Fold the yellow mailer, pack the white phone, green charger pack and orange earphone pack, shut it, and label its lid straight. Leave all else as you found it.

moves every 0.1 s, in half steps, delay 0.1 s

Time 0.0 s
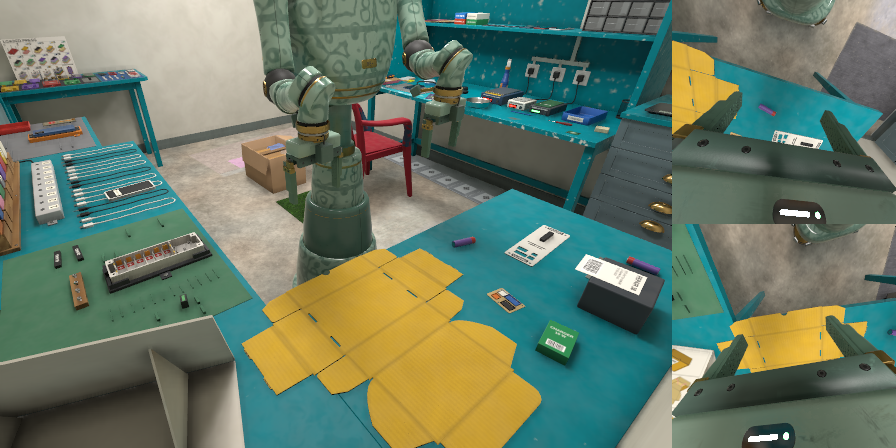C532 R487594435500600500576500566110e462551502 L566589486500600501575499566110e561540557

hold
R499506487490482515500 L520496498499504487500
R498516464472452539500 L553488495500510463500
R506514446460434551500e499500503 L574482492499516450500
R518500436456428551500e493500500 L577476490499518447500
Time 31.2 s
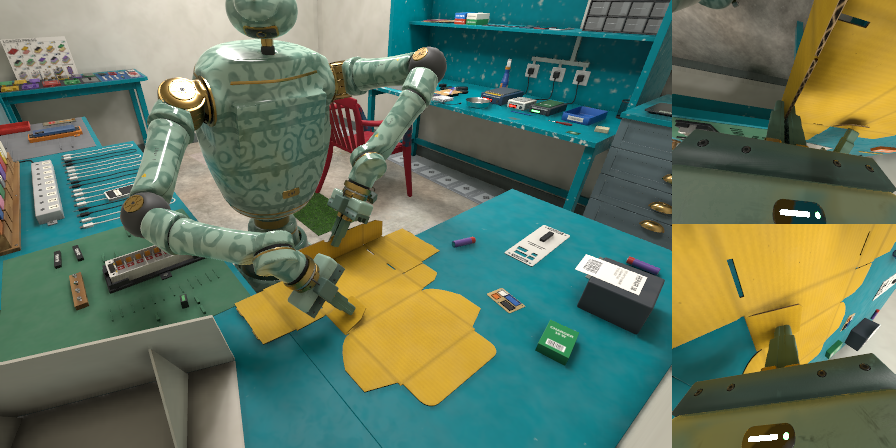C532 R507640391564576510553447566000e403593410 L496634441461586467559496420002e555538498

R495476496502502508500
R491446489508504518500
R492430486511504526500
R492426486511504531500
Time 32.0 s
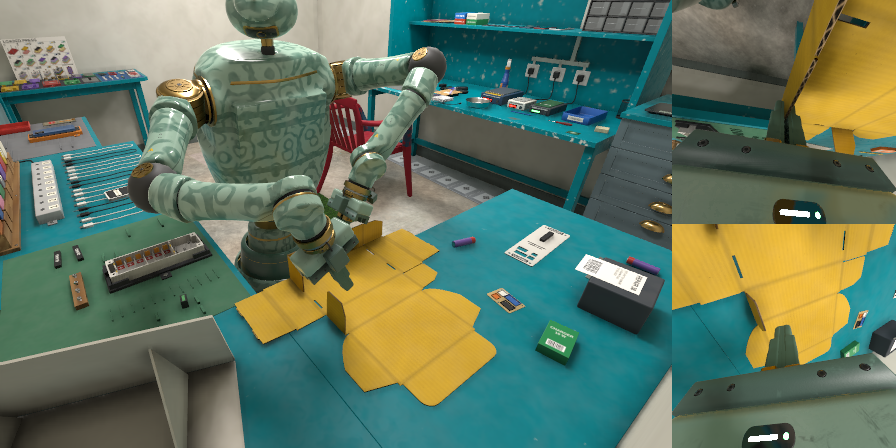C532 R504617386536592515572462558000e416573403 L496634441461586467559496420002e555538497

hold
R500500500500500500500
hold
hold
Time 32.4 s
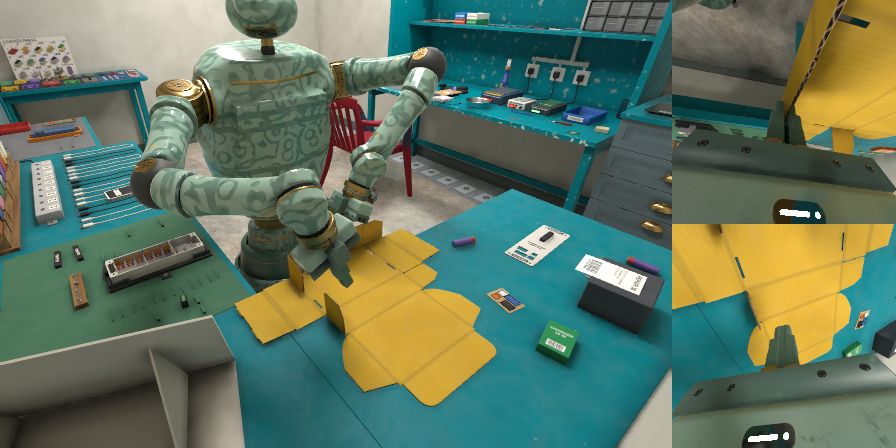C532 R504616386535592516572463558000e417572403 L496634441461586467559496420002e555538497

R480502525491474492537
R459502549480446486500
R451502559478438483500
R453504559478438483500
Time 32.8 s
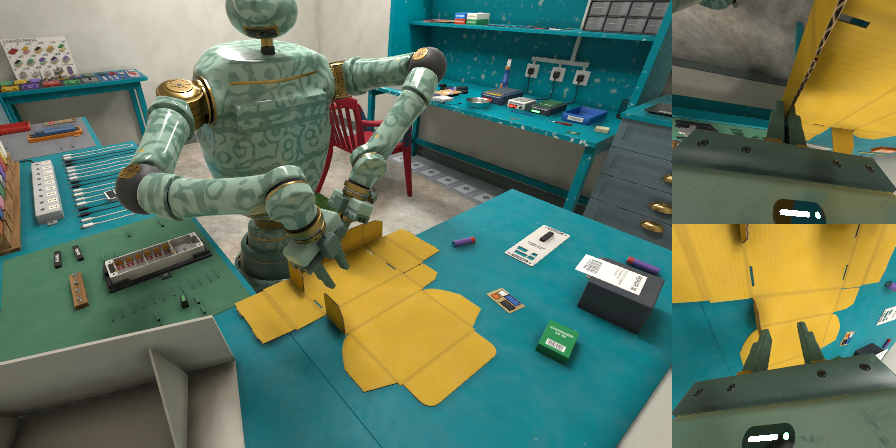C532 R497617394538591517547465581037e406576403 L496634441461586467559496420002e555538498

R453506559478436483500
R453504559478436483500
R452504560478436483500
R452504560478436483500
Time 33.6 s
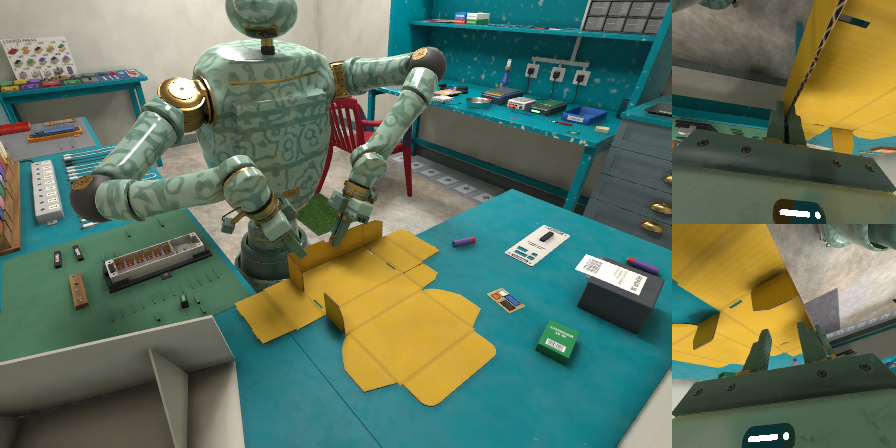C532 R477620421542587526452497588037e381583409 L496634441461586467559496420002e555538498

R495544542491468492500
R516556528496488498500
R526560522
R526554517
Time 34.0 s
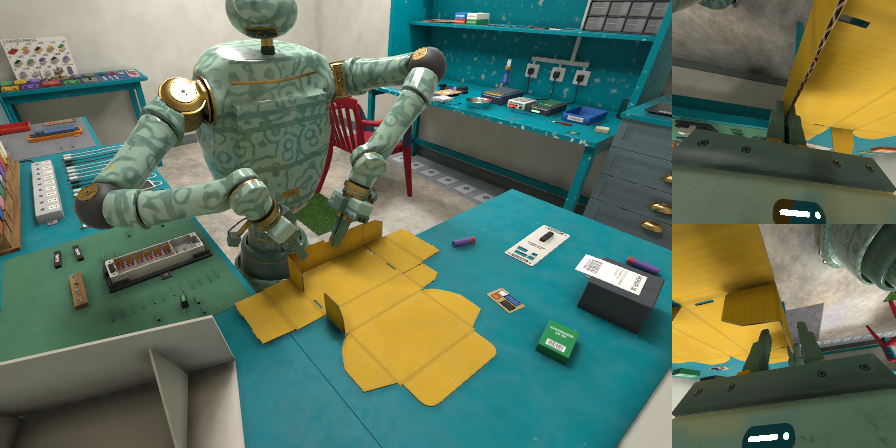C532 R479631428542587528440503580037e383590412 L496634441461586467559496420002e555538497

R516532512
R505510504
hold
hold
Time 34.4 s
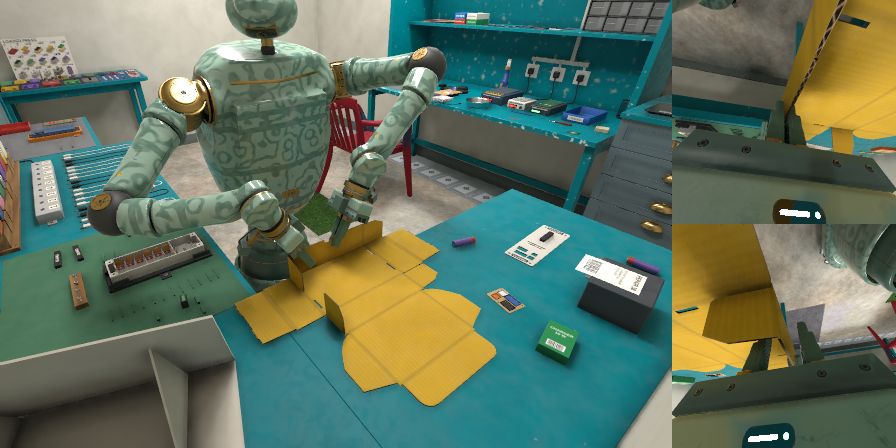C532 R481635429542587528440503580037e385593413 L496634441461586467559496420002e555538497

hold
hold
R499500498
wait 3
R500498500500500500463
hold
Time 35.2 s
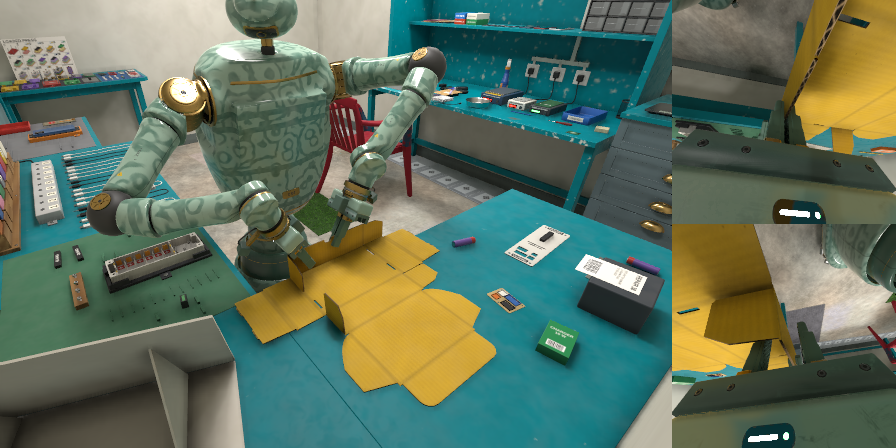C532 R481636429542587528440503580037e385593413 L496634441461586467559496420002e555538497

hold
hold
hold
hold
L511476515502500499513e524500525
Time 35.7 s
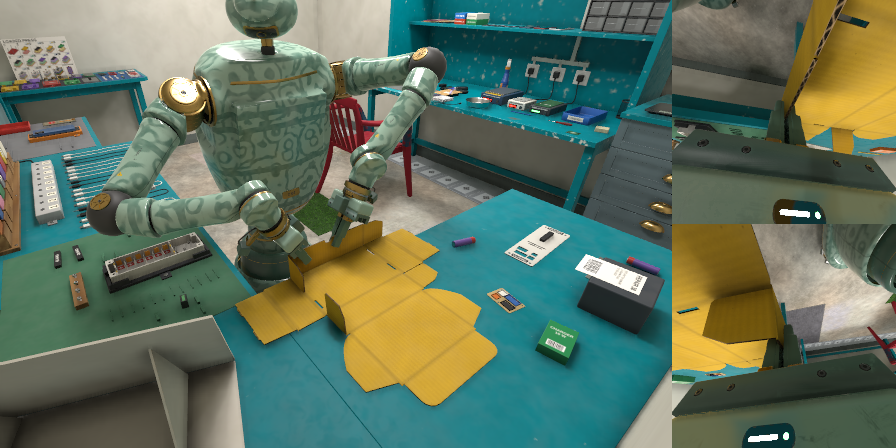C532 R481635429542587527440504580003e385593413 L496634441461586467560496420002e555538498

L524446525e541484550
L532430532503496501500
L529438534506488503500
L526462536513470506500e527480547
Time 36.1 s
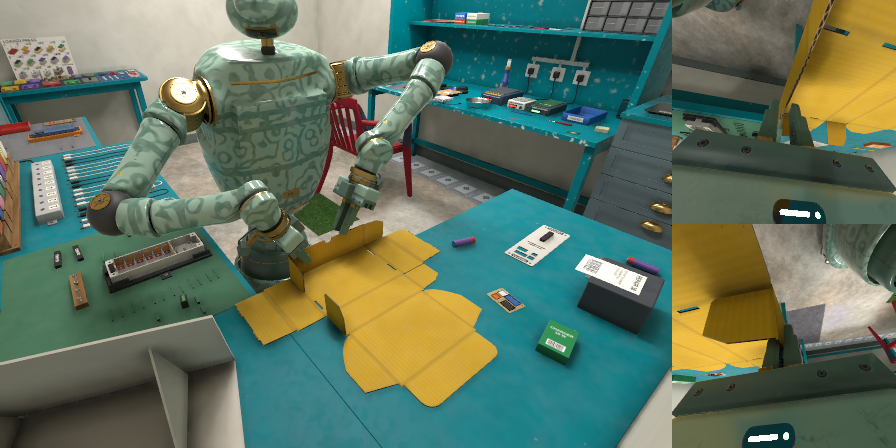C532 R481635429542587527440504580003e385593413 L502623446462587468562498422015e563532509

L522488543522452510500e527504542
L521504544527442514500e525512534
L520508542527440514500e520508530
L517508541526440513500e520510530
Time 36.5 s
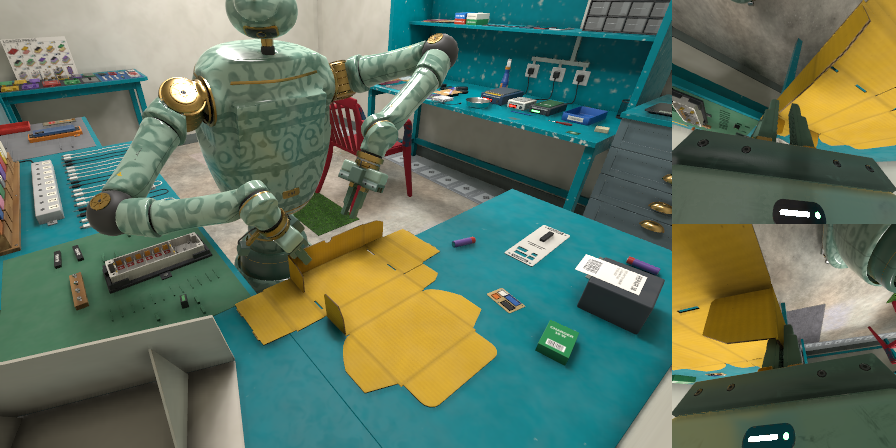C532 R481635429542587527440504580003e385593413 L507621455466589469586515451015e568533517

L517506541526440513500e516508528
L519508540527442514500e512504525
L520510542527440514500e519514533
L526520536526442513500e521524532
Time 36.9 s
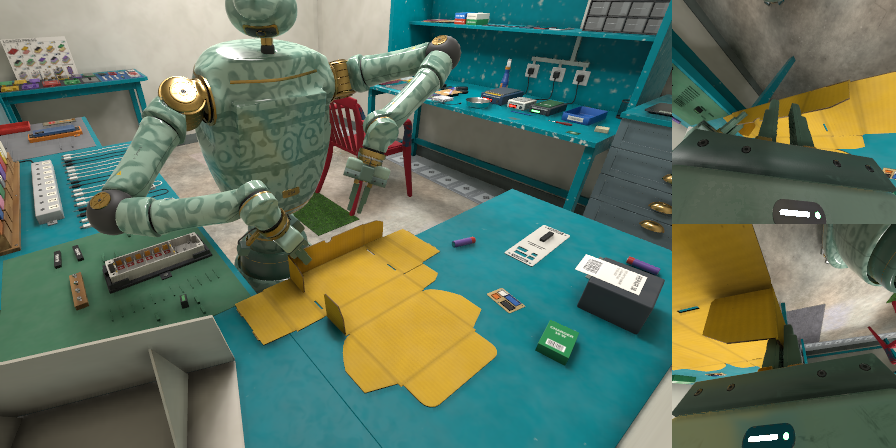C532 R481635429542587527440504580003e385593413 L511622464471592472595530498015e572536524

L533532529526444513500e519540528
L540546521524446514500e518546527
L545554513520450511500e518554527
L550542487516464507500e511542512
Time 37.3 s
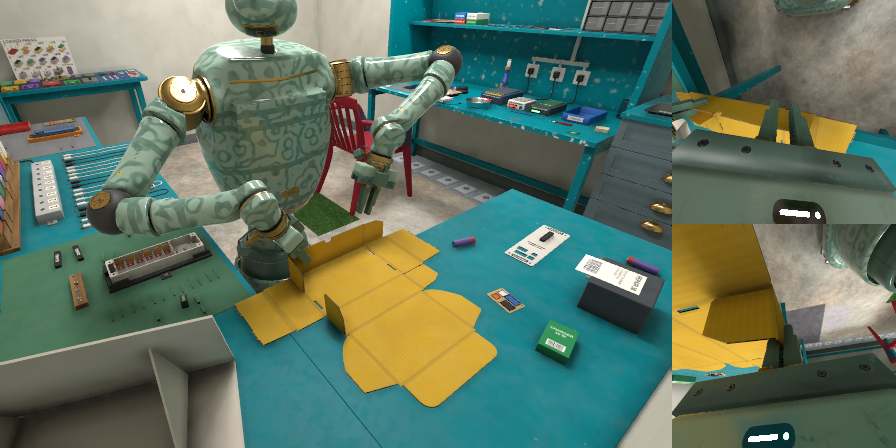C532 R481635429542587527440504580003e385593413 L518631470472593478583535543015e576546530

L550524459509480504500e499524491
L537508439504492502500
L523500431
L504498426
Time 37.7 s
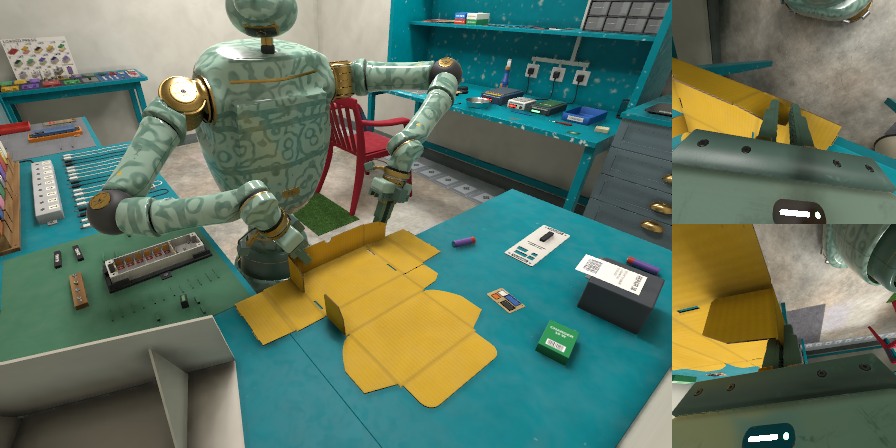C532 R481635429542587527441504580003e385593413 L528635460472594480575534557015e575550525

L486498427
L465498439
L448498454
L439500475
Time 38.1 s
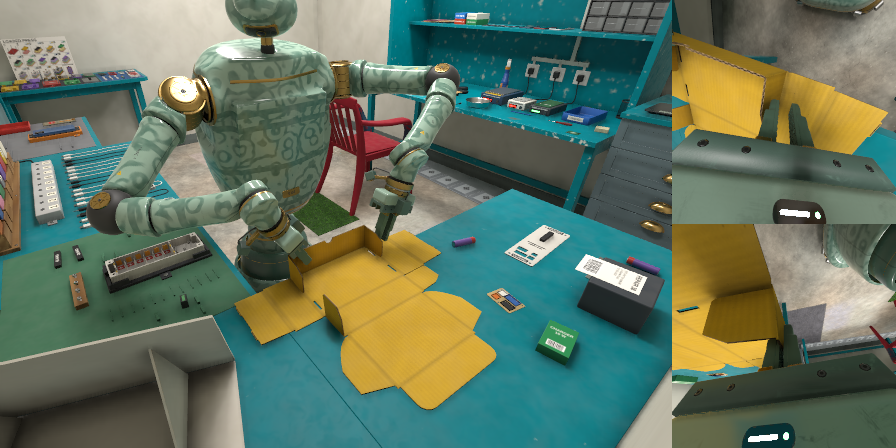C532 R481635429542587527441504581003e385592413 L523635446472594480575534556015e569551512

L440500493
L442500508
L448502518e485484479
L470500515e490488487
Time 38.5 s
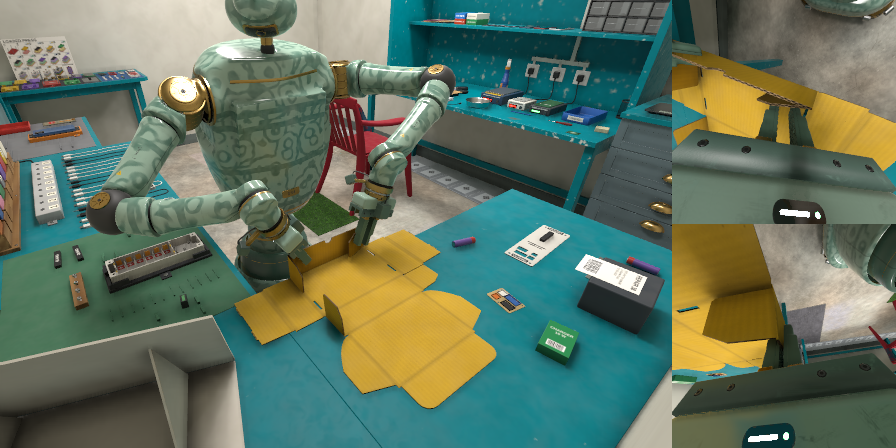C532 R481635429542587527440504580003e385593413 L510636445473594480575534556015e564549506

R502500499 L487496505
L509472488
L524444477
L530426485
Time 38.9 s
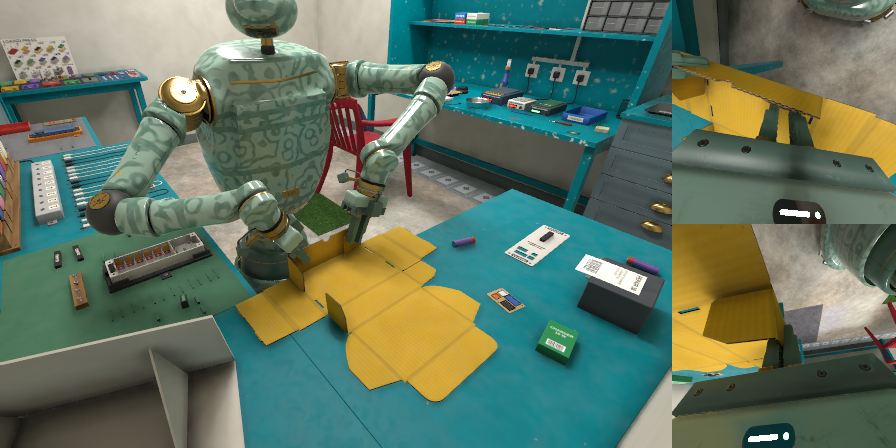C532 R481635429542587528439504579003e385593413 L510632444473594479575534556015e565545507

L527424498500500500500
L515450503
L505484501
hold
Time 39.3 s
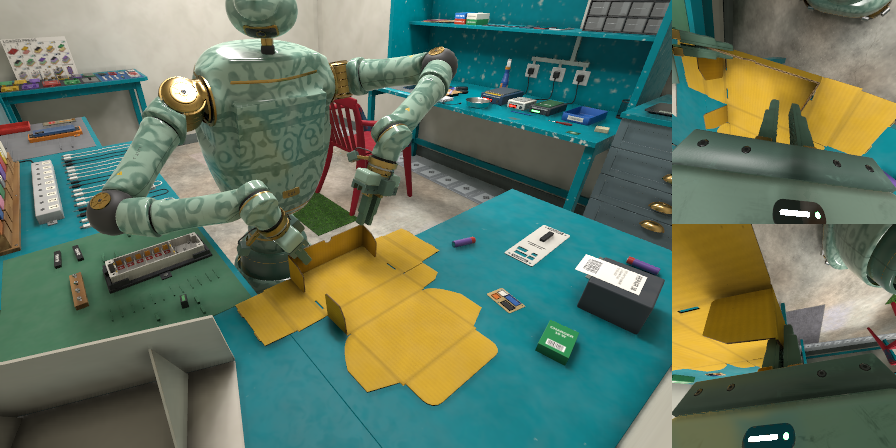C532 R481635429542587527440504580003e385593413 L515619443473594479575534556015e566540511

hold
hold
hold
hold
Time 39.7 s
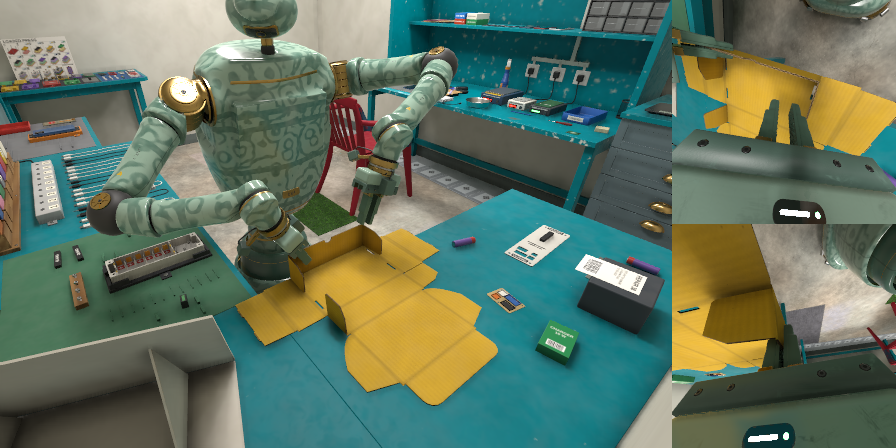C532 R481635429542587527440504580003e385593413 L515619443473594479575534556015e566540511

R498504504495502496500 L536494495488500500484
R496508505488502491500 L573490490477502500500
R496512505484502488500 L586488492473502502500
R494516506483502487500 L585488490473502502500
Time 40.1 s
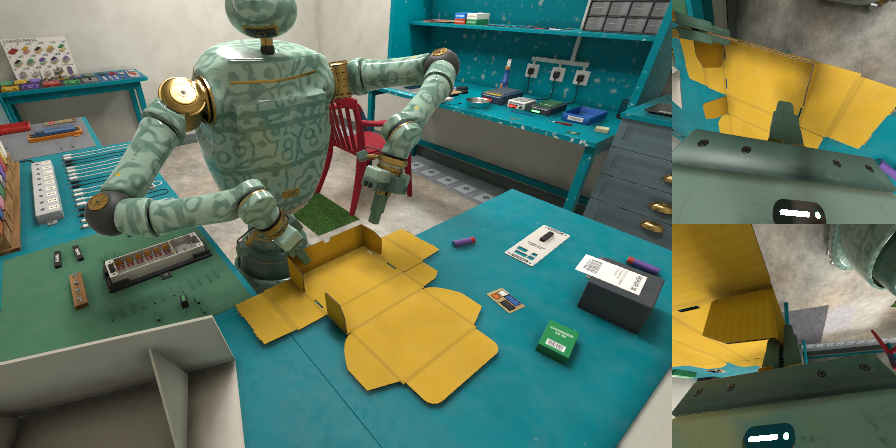C532 R480636429547586521440513579003e381594415 L525618441472591469576540552000e572544521

R494518506480500486500 L585492488469502499500
R494520506479500484500 L585500488467502498500
R496518505479502484500 L582512485463506500500
R498518504482500485500 L576524484460508498500
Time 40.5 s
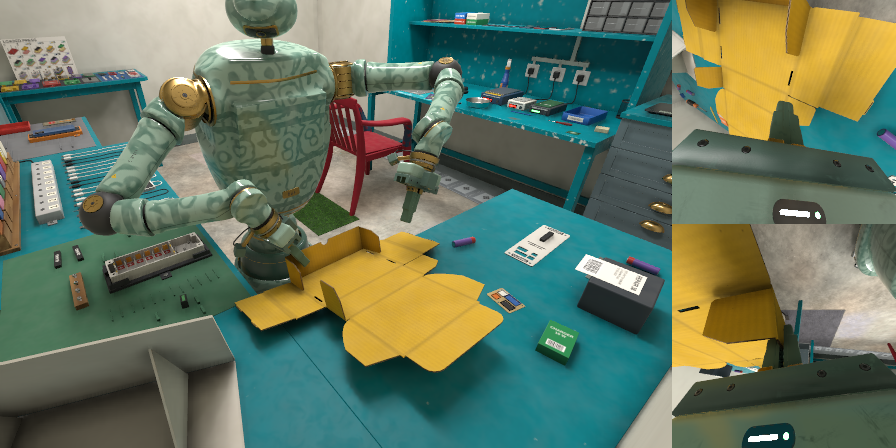C532 R479639431557582507443534575003e375597420 L544617439471581449576552539000e578554535

R498516501484500488500 L571534482457508497500
R498514501488500491500 L562538483459508496500
R498510501494500494500 L540526489475504496500
L513510495
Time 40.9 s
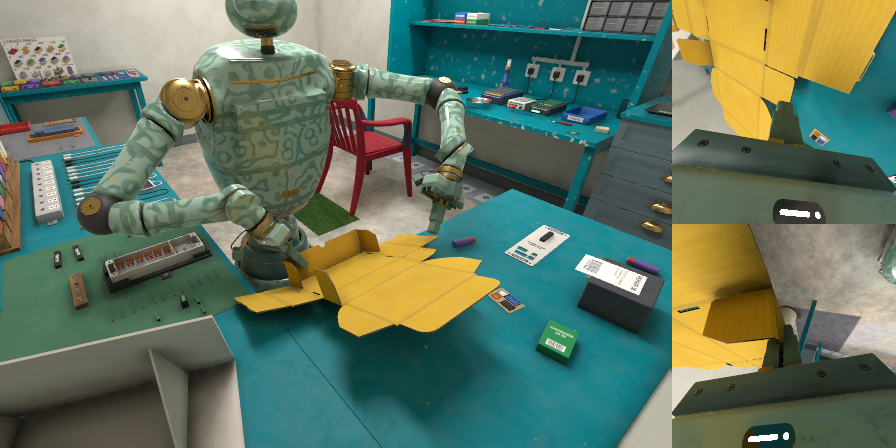C532 R479641431565576497447548570003e371599423 L558625436469564430579558518000e578568543

hold
hold
L498500501498500501500
hold
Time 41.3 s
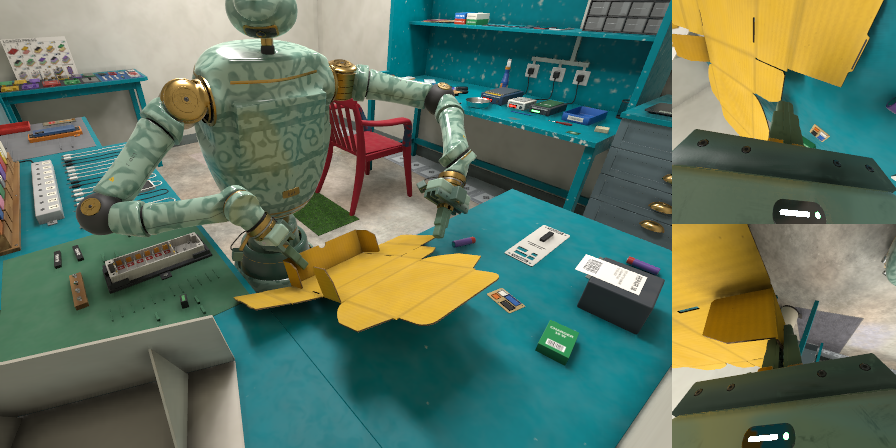C532 R479641431565576497447548570003e371599423 L559625435469563429580558517000e578569544

L501512497
L502538492e495516484
L496550486501500502500
L486542480502502503500
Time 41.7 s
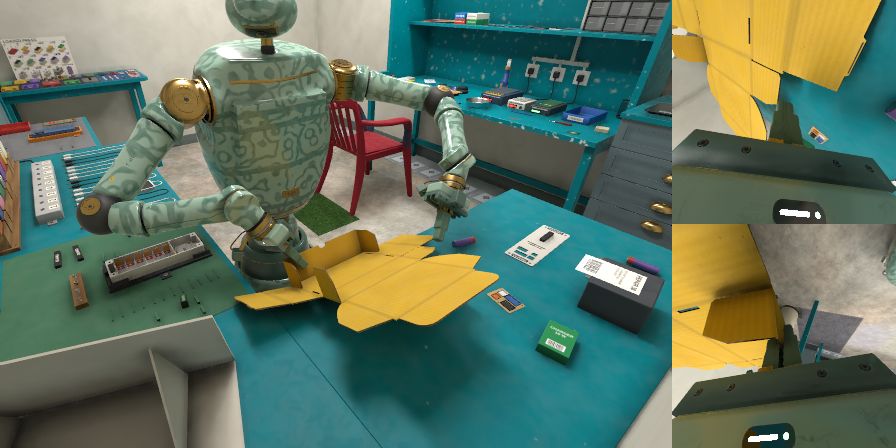C532 R479641431565576497447548570003e371599423 L559631434468563429579559516000e577572541

L477526476501502506500
L469510474502502508500
R502502499507500505500 L470502476503502510500
R502494499518502511500 L482502481506502510500
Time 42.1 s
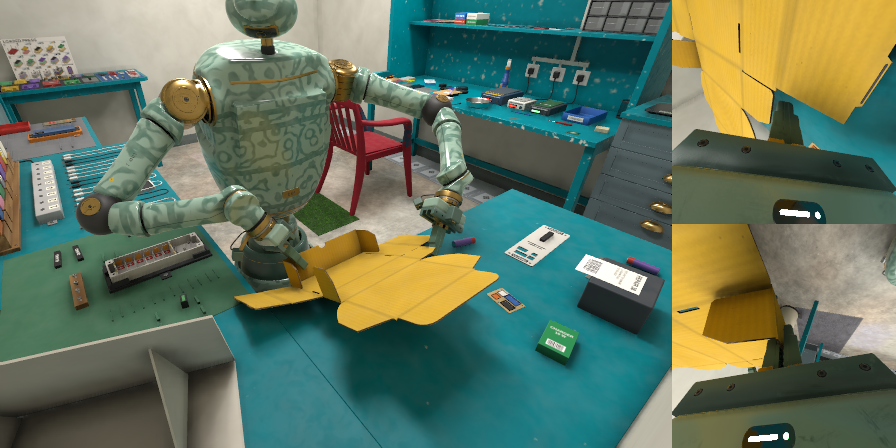C532 R479641431565576497447547571003e371599423 L554635429464562430576563516000e575576535

R505488497522500515500 L488502484509502511500
R506488494523498516500 L493502488510502510500
R505488497523498516500 L494500490509502508500
R505486497522498515500 L496500489508502509500
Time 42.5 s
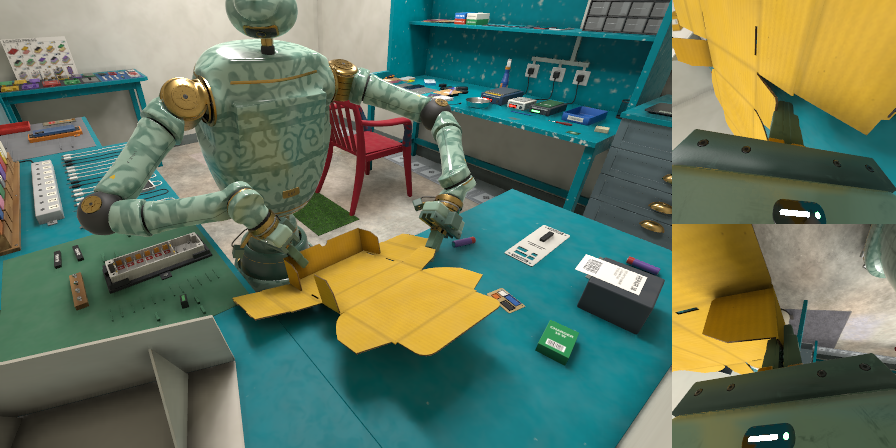C532 R479639430555583510443528577003e377596417 L552636426458563435571568519000e573578530

R507486496523498516500 L495496487510500510500
R507486496527498519500 L489490488513500511500
R507488496522500515500 L479482484514500508500
L467478480515498503500
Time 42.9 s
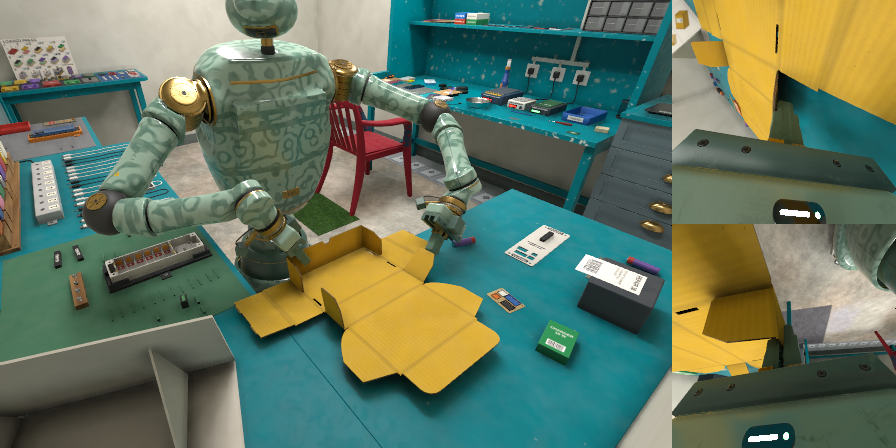C532 R480636429544586526440506580003e384593413 L550635423453565441566571525000e572576524

L455480475512498497500
L449494472509498492500e487466454
L451510468505496485500
L458524471500496479500
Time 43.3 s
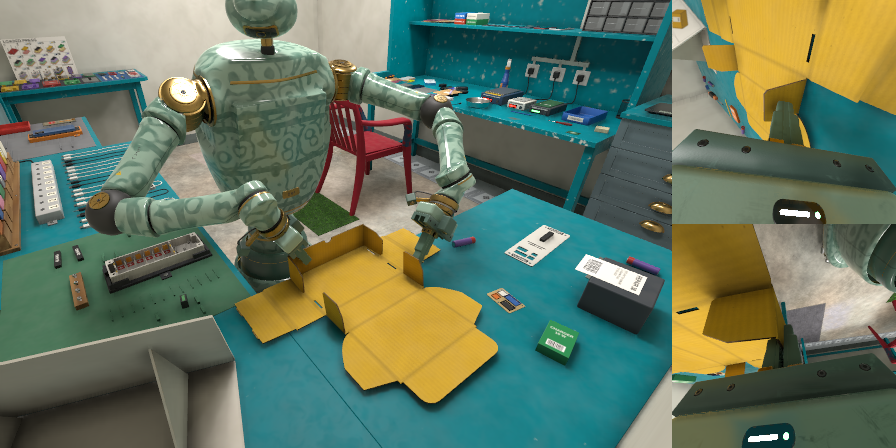C532 R481635429542586527440504580003e385593413 L540633417456572446568566533000e569569514

L466534478496496477500
L476542482493494476500
L484534488493496481500
hold
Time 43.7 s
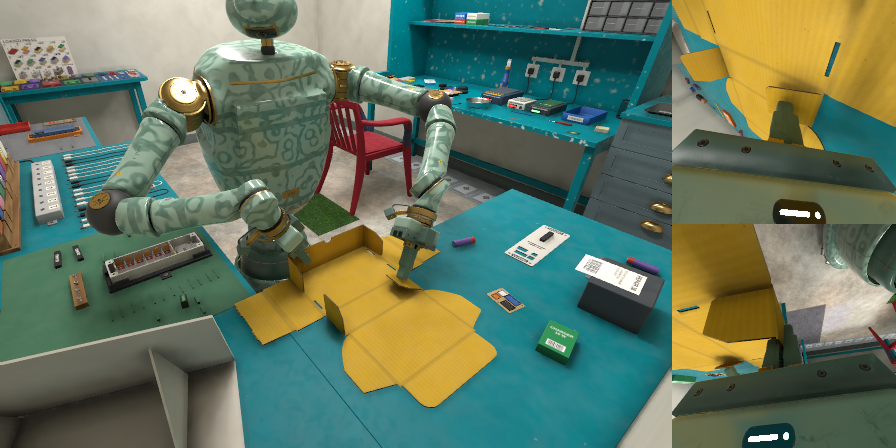C532 R481635429542587527440504580003e385592413 L534641412471576442577555533000e564564506

L504486502506498499500
L510456506519496501500
L510432510530496499500
L506422518537496497500e485428481
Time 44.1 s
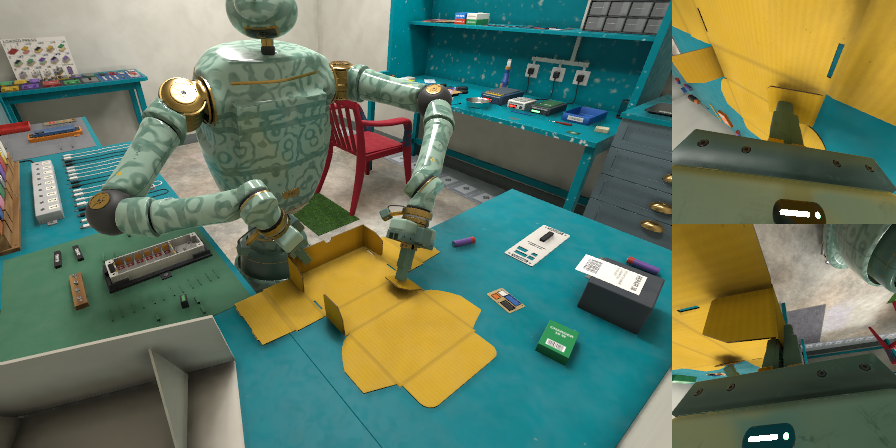C532 R481635429542587527440504580003e385593413 L535635413474581448577550539000e564557504

R498506501495500496500 L502420524540494493500e475418477
R496512505484500488500 L502426527541494490500
R492518507476498482500 L501436530540496489500
R492522507472498479500 L501448530537498488500
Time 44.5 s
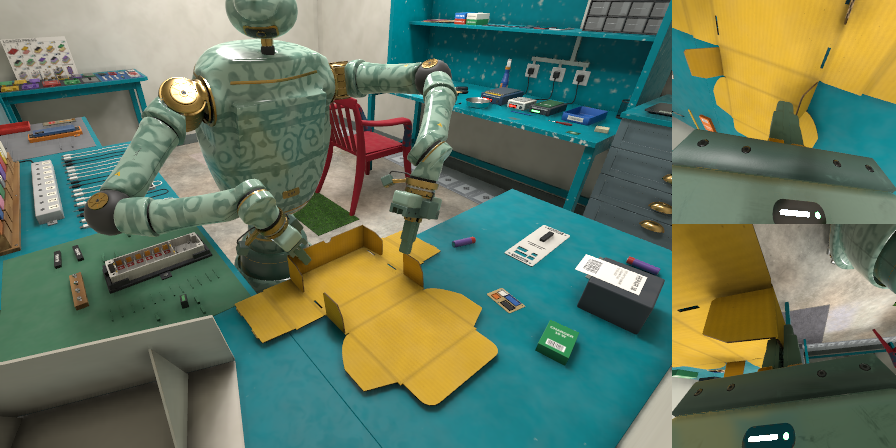C532 R480636430548586519441515579003e380594415 L536619418481594473577532555000e558542499

R494522506472500479500 L501458530532500488500e472474479
R494524506473500481500 L502464527528500488500e479488484
R496524505473500481500 L501468525526500489500e479492484
R498524504475500480500 L501468525528500488500e476498479
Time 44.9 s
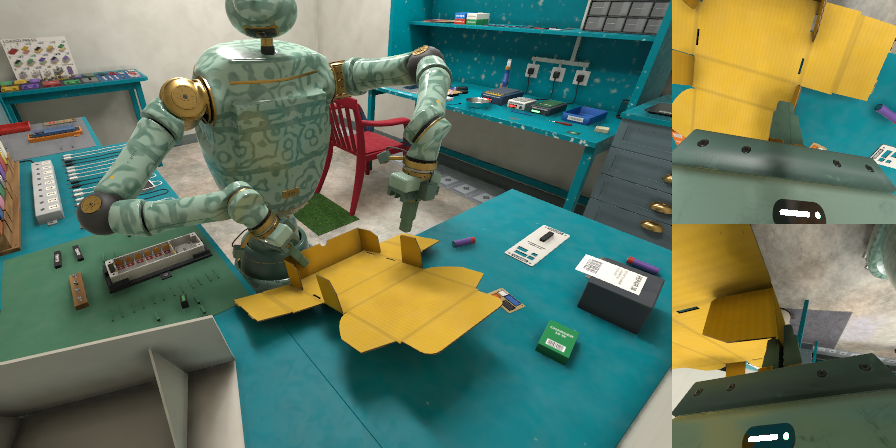C532 R479640431562579501446542573003e372599422 L536610424490599495579511560000e553537495

R498518501480500486500 L501476518521500492500
R498510501 L502490508510502497500
R500506500500500500500
hold
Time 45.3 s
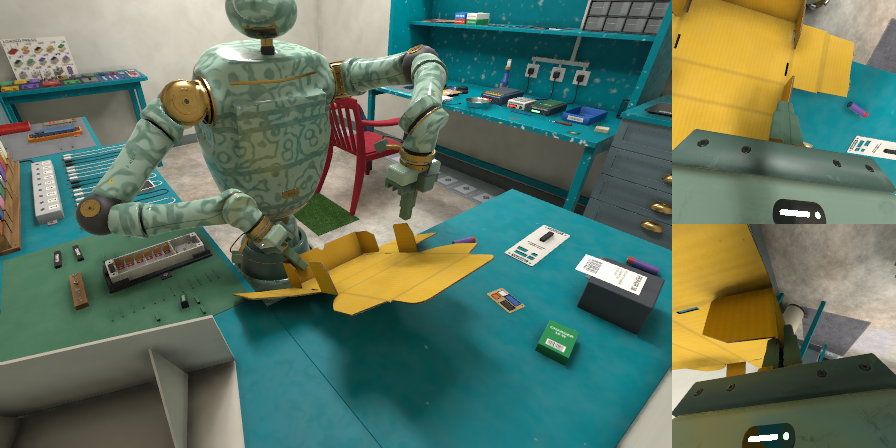C532 R479642431569572492450555567003e369601425 L536606427495600507580500560000e550537493

hold
L494514506503500501540
L490532510504500502540
L492544509507500505532
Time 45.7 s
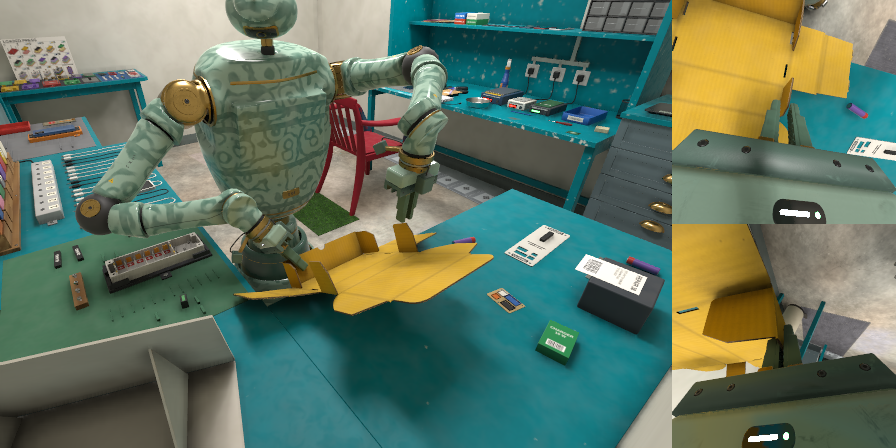C532 R479642431569572492450555567003e369601425 L535609428494599508580500560040e551539493

L495550507512500509500
L496554505514500513500e493560483
L498552504514500513500e490568483
L499532503508500507500e491542489
